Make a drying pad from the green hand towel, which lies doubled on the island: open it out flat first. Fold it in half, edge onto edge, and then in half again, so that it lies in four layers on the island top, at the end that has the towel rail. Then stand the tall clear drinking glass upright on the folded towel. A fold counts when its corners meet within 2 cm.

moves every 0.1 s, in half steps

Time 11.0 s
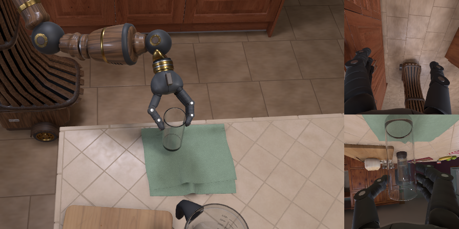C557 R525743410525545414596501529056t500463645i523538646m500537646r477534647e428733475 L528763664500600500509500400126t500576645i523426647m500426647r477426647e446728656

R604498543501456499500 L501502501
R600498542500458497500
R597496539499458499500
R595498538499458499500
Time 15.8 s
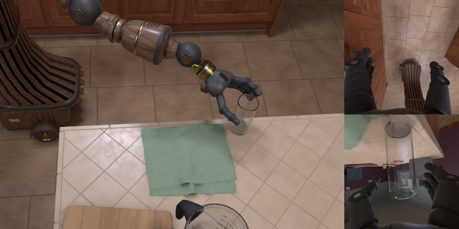C557 R576754432576543451554500584100t500440645i523558647m500558647r477557647e452721492 L529763664500600500509500400126t500576645i523426647m500426647r477426647e447728656

R461490519t500496500i500504500m500504500r500505500
R447490514504502504500t500487499i500510500m500509500r500510500 L497498500
R432496503510506509500t500485500i500515500m500515500r500515500
R422508475519512517500
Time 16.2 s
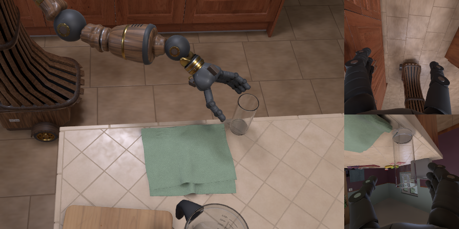C557 R565752435574547451556499583120t500430645i523568647m500568647r477568647e439732485 L529763664500600500509500400126t500576645i523426647m500426647r477426647e447728656

R417516446527516524500
R416518435530518527500t500498500 L497496500
R419522435528520528500
R422524437527522530500 L502502504
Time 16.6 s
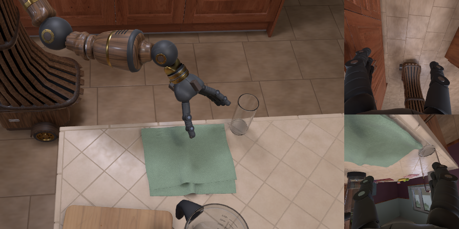C557 R546757422556569454567494574126t500425645i523574647m500574647r477574647e432728475 L528763663500600500509500400126t500576645i523426647m500426647r477426647e447728656

R423522439525524528500
R426518441523522529500 L499500501
R432518447518520525500
R453512463512514516500
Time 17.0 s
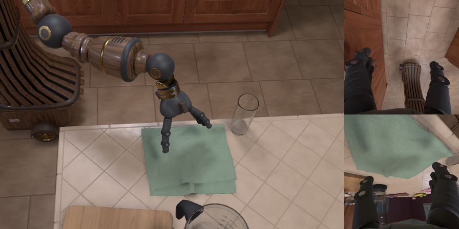C557 R530762409533586460579498561126t500424645i523574647m500574647r477574647e434720470 L529763664500600500510500400126t500576645i523426647m500426647r477426647e447728656

R471506479506510511500 L500500497
R487502491 L501500499
hold
R500498500500500500500
